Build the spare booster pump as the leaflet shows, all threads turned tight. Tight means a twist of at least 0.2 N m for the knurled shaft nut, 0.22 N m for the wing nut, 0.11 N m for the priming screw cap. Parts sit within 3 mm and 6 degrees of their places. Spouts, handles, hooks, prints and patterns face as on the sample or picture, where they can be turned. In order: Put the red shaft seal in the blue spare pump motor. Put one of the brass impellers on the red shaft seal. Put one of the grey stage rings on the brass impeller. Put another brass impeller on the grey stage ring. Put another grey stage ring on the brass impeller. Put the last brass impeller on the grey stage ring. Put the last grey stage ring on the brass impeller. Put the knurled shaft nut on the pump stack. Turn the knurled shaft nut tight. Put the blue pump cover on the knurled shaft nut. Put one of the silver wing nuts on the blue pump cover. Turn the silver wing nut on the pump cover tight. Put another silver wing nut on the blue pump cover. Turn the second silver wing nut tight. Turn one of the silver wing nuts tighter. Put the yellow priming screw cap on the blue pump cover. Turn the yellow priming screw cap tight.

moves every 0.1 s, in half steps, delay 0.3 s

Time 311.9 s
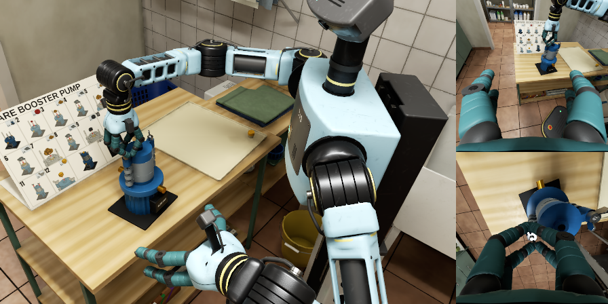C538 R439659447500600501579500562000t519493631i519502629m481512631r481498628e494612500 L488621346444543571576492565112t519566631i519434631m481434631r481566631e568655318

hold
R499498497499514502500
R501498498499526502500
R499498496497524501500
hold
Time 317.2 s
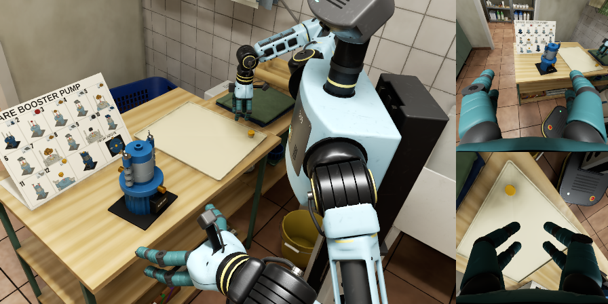C538 R527685544499600500506500400035t519474631i519526631m481526631r481474631e595594543 L488621346444543571576492565112t519566631i519434631m481434631r481566631e568655318

R554560546503530499500
R531550526503518499500
R513532511
hold
hold
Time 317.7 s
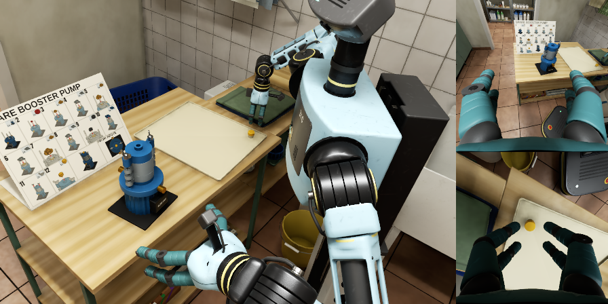C538 R542699557499600500477500403035t519474631i519526631m481526631r481474631e598594541 L488621346444543571576492565112t519566631i519434631m481434631r481566631e568655318

R501498498500500500500
hold
R500500500
hold
R500500500t500490500i500510500m500501500
Rt500473500i500517501
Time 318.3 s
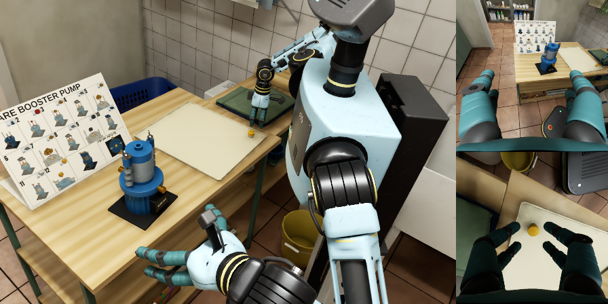C538 R543700557500600501476500403035t519474631i519526631m481526631r481474631e598594542 L488621346444543571576492565112t519566631i519434631m481434631r481566631e568655318

Rt500476501i500517501
Rt500475497i500517499
Rt500474493i500517498
Rt500475492i500517497
Rt500481493i500517496
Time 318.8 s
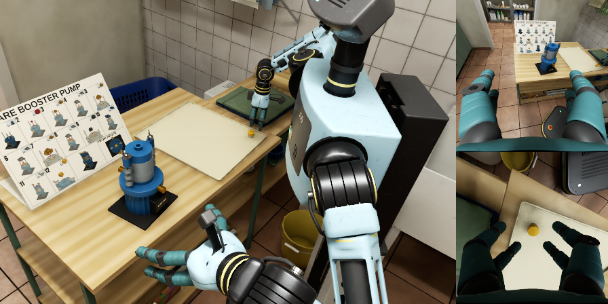C538 R543700557500600501476500403081t519447632i519544632m481527631r481474631e598594542 L488621346444543571576492565112t519566631i519434631m481434631r481566631e568655318

Rt500486493i500516495
Rt500488493i500513496
Rt500489493i500510497
Ri500507498
Ri500507498
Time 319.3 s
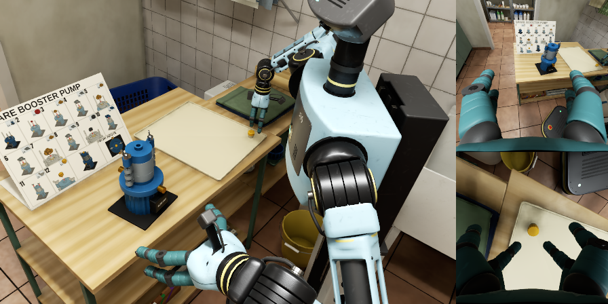C538 R543700558500600501476500403112t519415620i519568627m481527631r481474631e598594542 L488621346444543571576492565112t519566631i519434631m481434631r481566631e568655318

Ri500506497
Ri500506498
Ri500506498
Ri500505498
R498500499i500506497
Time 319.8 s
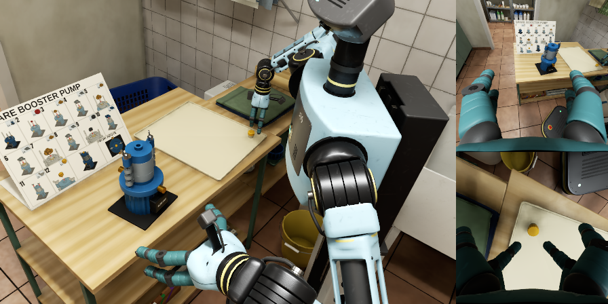C538 R543700557500600501476500403112t519408615i519578623m481527631r481474631e598594542 L488621346444543571576492565112t519566631i519434631m481434631r481566631e568655318

R497500497i500506496
Ri500506496
Ri500506496
hold
Ri500504497
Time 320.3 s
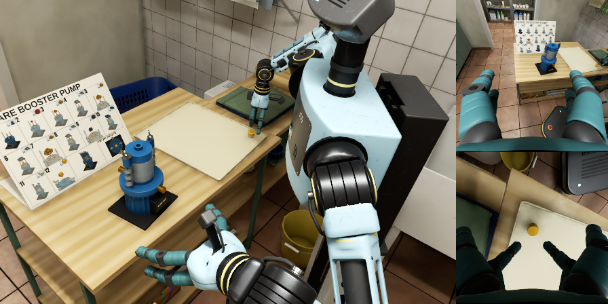C538 R542701557500600501476500403112t519408615i519587619m481527631r481474631e597595542 L488621346444543571576492565112t519566631i519434631m481434631r481566631e568655318

hold
R502508501i500501499
R501524498
R501540496e485518514
R501548496
R501546496
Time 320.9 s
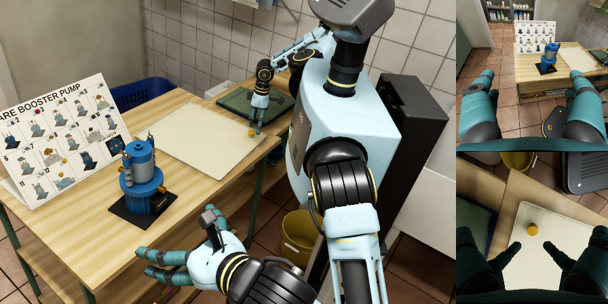C538 R542701557500600501476500403112t519408615i519592615m481527631r481474631e596595543 L488621346444543571576492565112t519566631i519434631m481434631r481566631e568655318

R501536498
R501528498
R502522501
R501516498
hold
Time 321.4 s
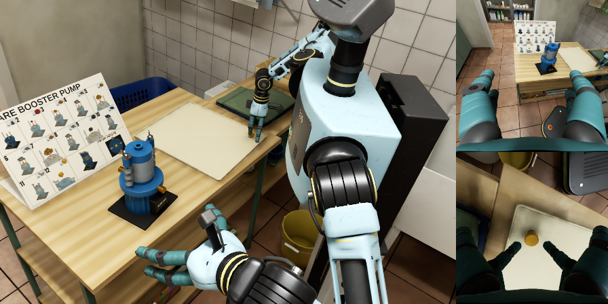C538 R542711557500600500476500403112t519408615i519592615m481527631r481474631e592599546 L488621346444543571576492565112t519566631i519434631m481434631r481566631e568655318

hold
R500500500
hold
hold
R504500501
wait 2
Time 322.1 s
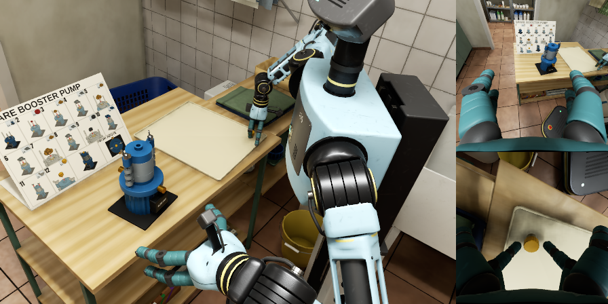C538 R542713557500600501476500403112t519408615i519592615m481527631r481474631e590600547 L488621346444543571576492565112t519566631i519434631m481434631r481566631e568655318

hold
R502500501
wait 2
Rm500493500r500508500
R501498498m500487498r500513498
Rm500484496r500516496
Rm500484495r500516495
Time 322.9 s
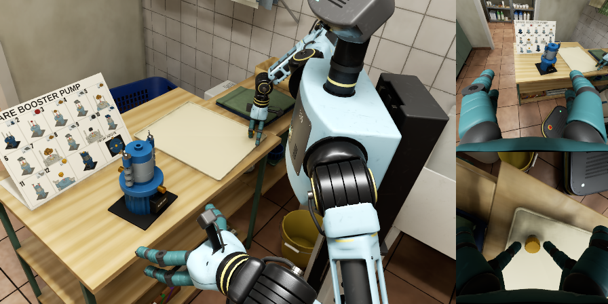C538 R543714557500600501476500403112t519408615i519592615m481526631r481475631e591600547 L488621346444543571576492565112t519566631i519434631m481434631r481566631e568655318

Rm500484494r500515494
Rr500515494
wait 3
R500474500
R497446497500496500500
R481418483500470500500e534474476
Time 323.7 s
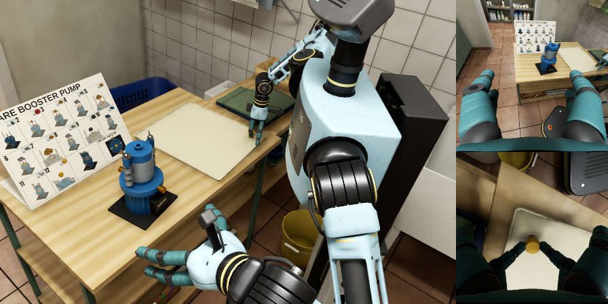C538 R543713557500600501476500403112t519408615i519592615m481519630r481483630e591599547 L488621346444543571576492565112t519566631i519434631m481434631r481566631e568655318

R461406465500440500500e529476478
R441408450500412500500e512482489
R431416444501396498500e493490502
R426426440501390498500e479498512
R424432439500388500500e469506517
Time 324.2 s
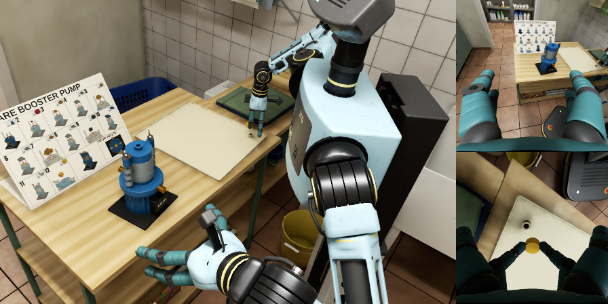C538 R537697552499600501505501400112t519408615i519592615m481519630r481483630e596595543 L488621346444543571576492565112t519566631i519434631m481434631r481566631e568655318

R424434437500386500500e463514521
R424434437498386499500e457520525
R424434437500386500500e450524527
R423434437500386500500
R425438436500386500500
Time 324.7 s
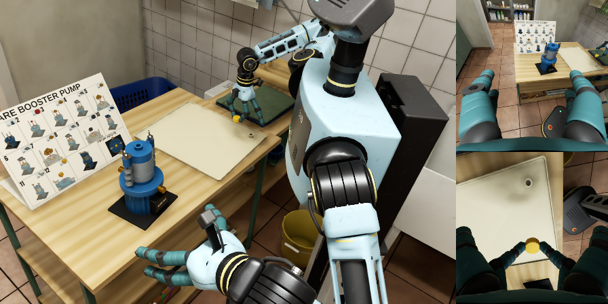C538 R520682539500600501579501439112t519408615i519592615m481519630r481483630e590596546 L488621346444543571576492565112t519566631i519434631m481434631r481566631e568655318

R426440434500386500500
R428446432498386499500
R431450431500388500500
R431454431500388500500
R433458430500388500500
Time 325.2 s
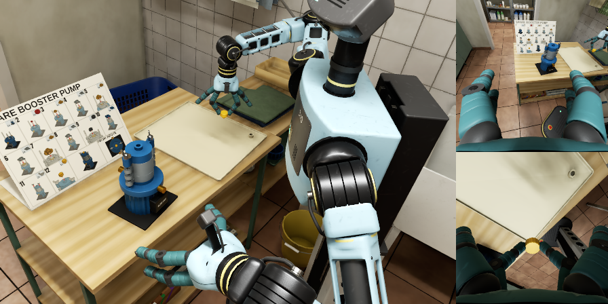C538 R504668525500600501598500521112t519408615i519592615m481519630r481483630e574602553 L488621346444543571576492565112t519566631i519434631m481434631r481566631e568655318

R436462429500388500500
R439466428500388500500
R439468428500388500500e393524479
R441472426500388500500
R441474426500388500500
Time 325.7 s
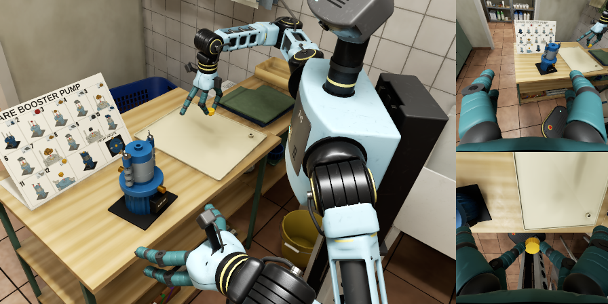C538 R487658508500600501539499592112t519408615i519592615m481519630r481483630e550611553 L488621346444543571575492565112t519566631i519434631m481434631r481566631e568655318

R444478425500388500500
R444480423498388499500
R445482421497388501500
R447486422499390502500
R447488422499390502500
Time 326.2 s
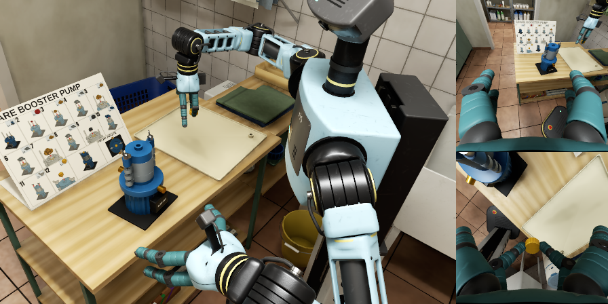C538 R475653493501600501463499593112t519408615i519592615m481519630r481483630e528615545 L488621346444543571575492565112t519566631i519434631m481434631r481566631e568655318

R449490421500388500500e429490437
R448492420500388500500e435472437
R449496421499388502500e439472432
R449498421499388502500
R452498420497388501500
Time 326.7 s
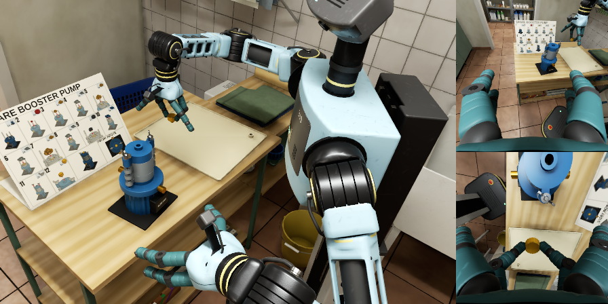C538 R463651475501600501405500532112t519408615i519592615m481519630r481483630e510614531 L488621346444543571575492565112t519566631i519434631m481434631r481566631e568655318

R453500422497392501500
R461502435499412502500
R472502452499434502500
R486502474499462502500
hold
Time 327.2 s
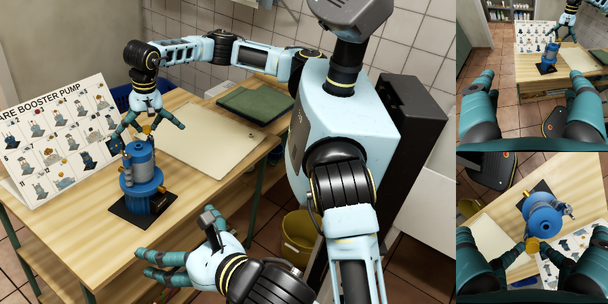C538 R451651457500600501412501453112t519408615i519592615m481519630r481483630e499611515 L488621345444543571575492565112t519566631i519434631m481434631r481566631e568655318

hold
hold
hold
hold
hold
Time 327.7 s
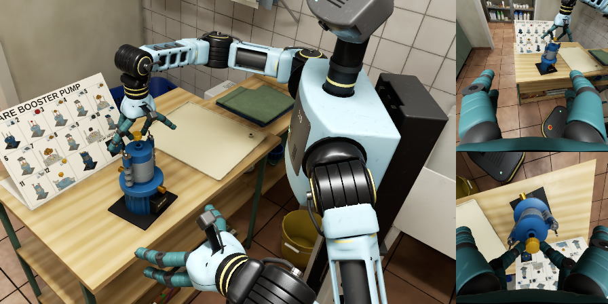C538 R449651453499600501421500439112t519408615i519592615m481519630r481483630e498610511 L488621345444543571576492565112t519566631i519434631m481434631r481566631e568655318

R503498503
R504498506
hold
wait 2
R503512503
R502524505
